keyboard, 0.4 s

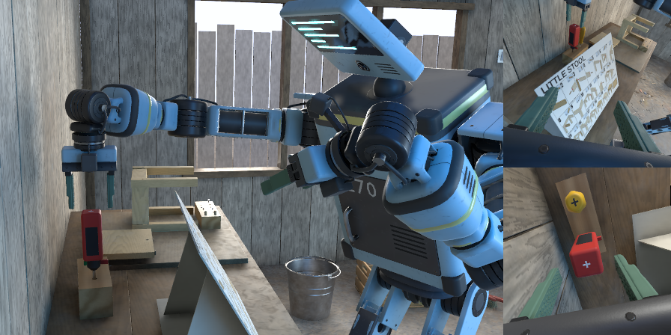R -339 358 1287, 0 100 1, 98 0 22, 70. L 64 225 943, -56 48 67, 77 2 64, 74. Base. Camera 1405, 0 21 98, 100 -2 0

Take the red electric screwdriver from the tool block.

R> d1 f56 k1 l1
